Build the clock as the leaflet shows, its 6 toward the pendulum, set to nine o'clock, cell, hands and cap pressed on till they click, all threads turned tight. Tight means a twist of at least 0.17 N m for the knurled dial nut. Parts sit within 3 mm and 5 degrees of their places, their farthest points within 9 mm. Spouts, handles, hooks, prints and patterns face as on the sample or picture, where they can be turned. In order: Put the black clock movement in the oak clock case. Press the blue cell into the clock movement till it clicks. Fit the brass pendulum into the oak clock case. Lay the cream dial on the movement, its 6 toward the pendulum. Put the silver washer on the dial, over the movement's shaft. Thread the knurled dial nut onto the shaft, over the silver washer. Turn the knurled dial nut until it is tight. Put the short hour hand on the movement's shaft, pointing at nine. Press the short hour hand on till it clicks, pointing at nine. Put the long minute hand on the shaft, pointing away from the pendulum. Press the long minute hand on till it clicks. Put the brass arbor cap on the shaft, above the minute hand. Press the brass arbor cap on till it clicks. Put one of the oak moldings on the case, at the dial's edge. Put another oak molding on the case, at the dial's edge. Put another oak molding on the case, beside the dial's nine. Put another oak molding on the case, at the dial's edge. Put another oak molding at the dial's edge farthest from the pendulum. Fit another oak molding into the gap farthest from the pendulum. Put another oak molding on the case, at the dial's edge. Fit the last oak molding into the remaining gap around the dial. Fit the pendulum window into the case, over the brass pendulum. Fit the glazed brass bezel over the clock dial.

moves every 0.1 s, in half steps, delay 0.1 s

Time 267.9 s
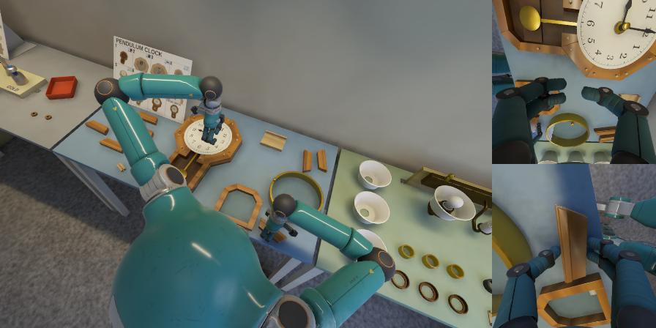C555 R542721324500600500437500422036t500473646i512526647m488527647e604668283 L482676400500600500539500592020t500519629i512482631m488482631e407622393

Rt500507498i500495499m500495499
Rt500517494i500488496m500488496
R500498500t500527489i500481493m500482493
R500488500t500528488i500479492m500479492
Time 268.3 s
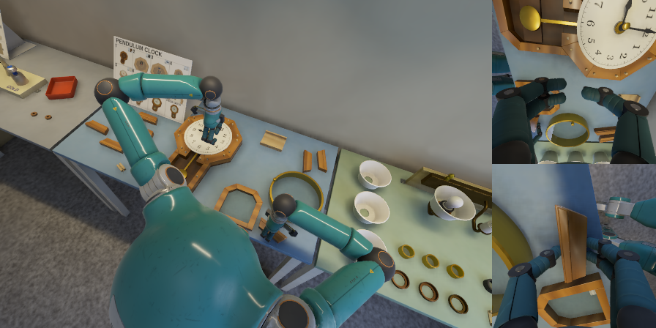C555 R542721324500600500437500422033t500474646i512525647m488524647e604667283 L482676400500600500539500592020t500519629i512482631m488482631e407622393

R500472500t500528488
R500454500
R500438502i500479493
R500424500
